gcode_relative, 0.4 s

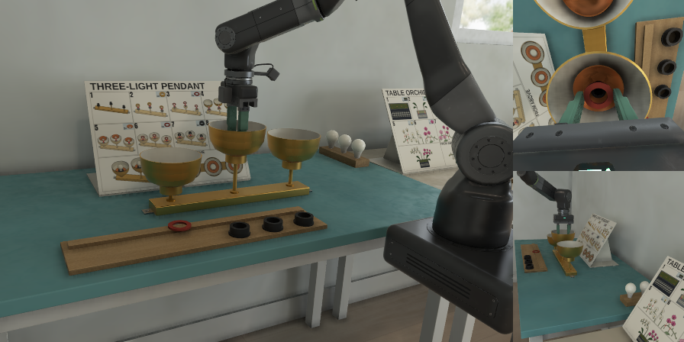R 491 330 172, 0 0 -100, -100 1 0, 47. Base. Camera -500 825 416, 83 -47 -29, -47 -88 6

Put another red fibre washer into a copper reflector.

G91 G1 X-0.1 Y-0.6 Z-5.8 A0.0 B0.0 C0.0 S44.6
